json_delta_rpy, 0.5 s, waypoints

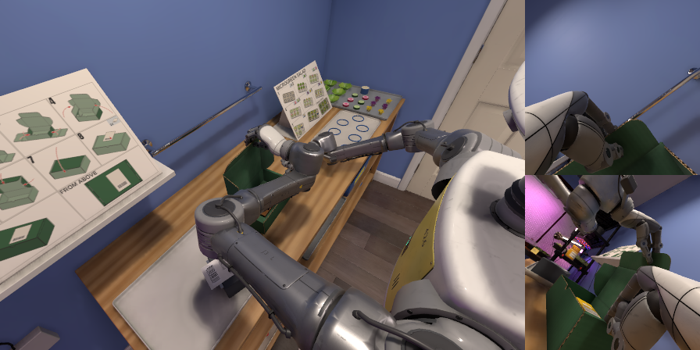R 579 -265 81, 26 70 -67, 24 62 74, 0, tips 23 48 87, 18 54 135, 7 47 80, -11 43 72. L 663 -179 263, 79 -1 -62, -62 1 -79, 0, tips 17 -42 134, 25 -56 135, 5 -56 134, -12 -55 132. Base. Camera 202 338 762, 46 -55 -69, -80 -60 -5

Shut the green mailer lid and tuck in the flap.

{"right": {"position": {"x": 0.1, "y": 0.5, "z": -3.8}, "rotation": {"roll": -0.2, "pitch": 0.1, "yaw": 0.0}, "thumb": {"thumb_x": 0.3, "thumb_y": 0.2, "thumb_z": 0.0}, "index": {"index_x": 1.0, "index_y": -5.1, "index_z": -2.0}, "middle": {"middle_x": 0.0, "middle_y": 0.0, "middle_z": -0.1}, "ring": {"ring_x": 0.0, "ring_y": 0.0, "ring_z": -0.1}}, "left": {"position": {"x": -17.3, "y": -1.0, "z": -28.7}, "rotation": {"roll": -0.8, "pitch": -23.8, "yaw": 0.2}, "thumb": {"thumb_x": -2.9, "thumb_y": -35.4, "thumb_z": -18.1}, "index": {"index_x": -5.7, "index_y": 25.8, "index_z": -14.0}, "middle": {"middle_x": 0.3, "middle_y": 8.2, "middle_z": -4.4}, "ring": {"ring_x": 0.7, "ring_y": 7.7, "ring_z": -4.2}}, "base": {"forward": -0.1, "left": 0.0, "turn_left": 0.0}}
